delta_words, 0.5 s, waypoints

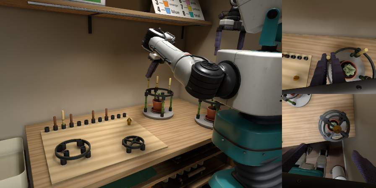R 466 52 1023, 0 100 0, 96 0 28, 128. L 59 217 1171, -36 87 34, 69 0 72, 11. Base. Camera 483, 1 28 96, 100 -5 0

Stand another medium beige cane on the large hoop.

R right 0 tipaway 0 L right 12 down 7 away 7 tipaway 0 close 11 B500500500
